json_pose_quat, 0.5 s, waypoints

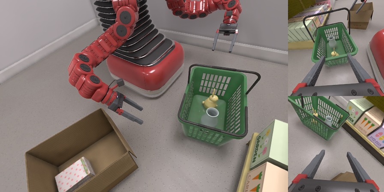R 375 -470 282, 63 33 -70, 65 -72 25, 74. L 498 103 312, 18 -79 -59, -98 -17 -7, 74. Camera 655 -677 795, -49 44 -75, 77 62 -14
{"right": {"position": [0.375, -0.470, 0.282], "rotation": [0.023, -0.843, -0.374, -0.387], "gripper": 0.074}, "left": {"position": [0.498, 0.103, 0.312], "rotation": [0.268, 0.670, -0.587, 0.367], "gripper": 0.074}}

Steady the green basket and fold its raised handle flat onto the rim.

{"right": {"position": [0.410, -0.391, 0.297], "rotation": [0.013, -0.758, -0.551, -0.350], "gripper": 0.070}, "left": {"position": [0.524, 0.028, 0.367], "rotation": [0.146, 0.502, -0.771, 0.364], "gripper": 0.071}}
